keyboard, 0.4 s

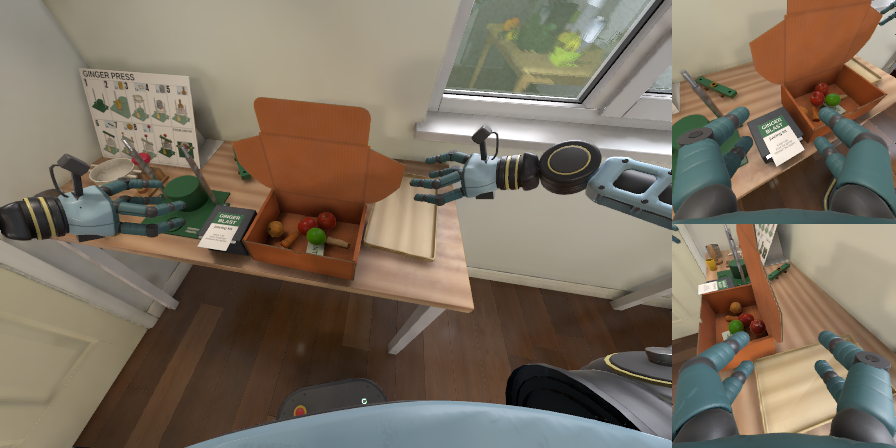R 197 343 397, -72 50 48, 55 0 83, 71, tips 19 -44 131, 19 44 131, -19 44 131, -19 -44 131. L -331 329 312, 55 51 67, 77 0 -64, 72, tips 19 44 131, 19 -44 131, -19 -44 131, -19 44 131. Base. Camera 566, 0 79 62, 100 0 0

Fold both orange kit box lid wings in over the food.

R> a2 r1 s2 L> a3 f1 s2 B -23 84 -8.6
